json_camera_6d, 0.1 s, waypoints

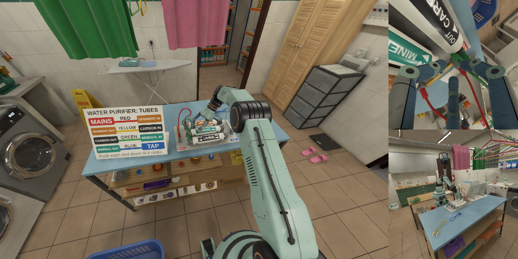R 20 -4 810, -53 78 34, -63 -10 -77, 26, tips 0 -21 147, 18 11 146, -18 11 147. Base. Head -12 46. Camera 686, 0 -70 -72
{"arm": {"position": [0.020, -0.004, 0.810], "rotation": [0.567, 0.617, -0.545, -0.632, -0.097, -0.769], "gripper": 0.026, "thumb": [0.000, -0.021, 0.147], "index": [0.018, 0.011, 0.146], "middle": [-0.018, 0.011, 0.147]}, "base": [0.000, 0.000, 0.000], "head": [-0.201, 0.800]}

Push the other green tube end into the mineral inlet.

{"arm": {"position": [0.010, -0.003, 0.815], "rotation": [0.653, 0.593, -0.471, -0.531, -0.085, -0.843], "gripper": 0.027, "thumb": [0.000, -0.021, 0.147], "index": [0.018, 0.011, 0.146], "middle": [-0.019, 0.011, 0.147]}, "base": [0.000, 0.000, 0.000], "head": [-0.197, 0.800]}
